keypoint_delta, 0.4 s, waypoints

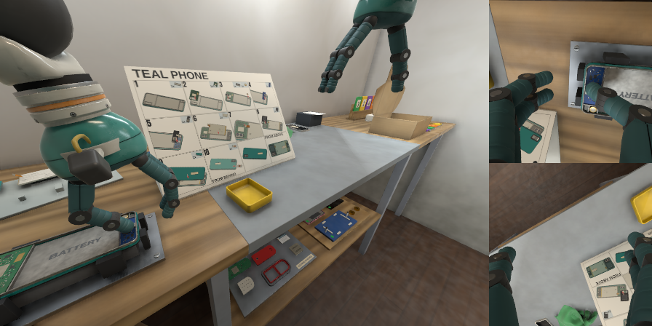R 226 -4 344, 0 100 0, -99 0 -13, 126, tips 0 -75 146, 12 74 147, -12 74 147. L -148 173 187, 14 98 11, -83 17 -53, 38, tips 0 27 144, 12 -28 147, -12 -28 147. Base. Camera 227, 0 43 90, 100 0 0

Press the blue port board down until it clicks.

R500499501500500500500500500 L500499500507499503499499498t500500502i500505500m500504500 B500500500
